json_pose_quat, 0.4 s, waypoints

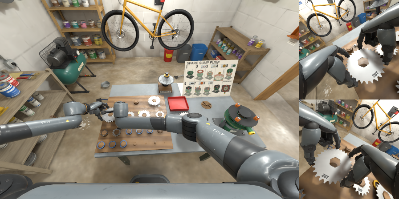R 530 223 73, -3 24 -97, 99 13 0, 53, tips 14 -2 123, 28 92 125, 6 44 71, -13 40 63. L 529 316 73, -4 -25 -97, -99 12 1, 52, tips 15 1 124, 28 -91 125, 6 -44 71, -13 -40 63. Base. Head 0 50. Camera 127 1 708, 64 0 -77, 0 -100 0
{"right": {"position": [0.530, 0.223, 0.073], "rotation": [0.094, -0.656, -0.744, -0.081], "gripper": 0.053, "thumb": [0.014, -0.002, 0.123], "index": [0.028, 0.092, 0.125], "middle": [0.006, 0.044, 0.071], "ring": [-0.013, 0.040, 0.063]}, "left": {"position": [0.529, 0.316, 0.073], "rotation": [0.098, 0.657, -0.744, 0.078], "gripper": 0.052, "thumb": [0.015, 0.001, 0.124], "index": [0.028, -0.091, 0.125], "middle": [0.006, -0.044, 0.071], "ring": [-0.013, -0.040, 0.063]}, "base": [0.000, 0.000, 0.000], "head": [-0.001, 0.880]}

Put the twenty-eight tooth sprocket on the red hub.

{"right": {"position": [0.514, 0.111, 0.125], "rotation": [0.083, -0.659, -0.742, -0.090], "gripper": 0.038, "thumb": [0.019, 0.002, 0.124], "index": [0.028, 0.090, 0.125], "ring": [-0.013, 0.040, 0.064]}, "left": {"position": [0.513, 0.198, 0.125], "rotation": [0.087, 0.656, -0.744, 0.090], "gripper": 0.048, "thumb": [0.018, -0.002, 0.124], "index": [0.028, -0.089, 0.125]}, "head": [-0.003, 0.880]}
